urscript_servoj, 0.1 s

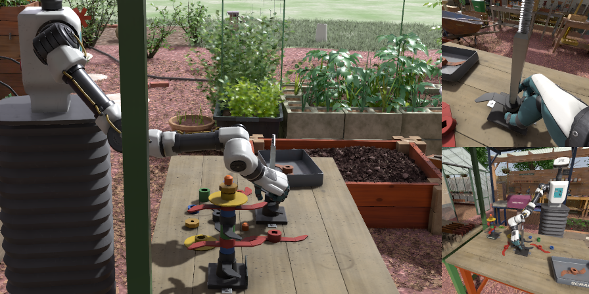R joints 34 26 60 52 -61 -1, 609 -364 65, 7 50 -86, 99 -14 0, 31, tips 15 15 124, 15 78 125, 6 44 73, -10 40 65, -22 39 57. Torso joints 448. Base. Camera 194 -2081 788, 15 94 -31, 99 -15 1
servoj([0.6015, 0.4514, 1.0471, 0.9074, -1.0693, -0.0137])
rq_move(172)
set_thumb([0.015, 0.015, 0.124])
set_index([0.015, 0.078, 0.125])
set_middle([0.006, 0.044, 0.073])
set_ring([-0.010, 0.040, 0.065])
set_little([-0.022, 0.039, 0.057])
set_torso([0.448])
set_base([0.000, 0.000, 0.0000])

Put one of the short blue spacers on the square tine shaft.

rq_move(175)
set_thumb([0.016, 0.015, 0.124])
set_middle([0.006, 0.044, 0.074])
set_little([-0.021, 0.039, 0.060])
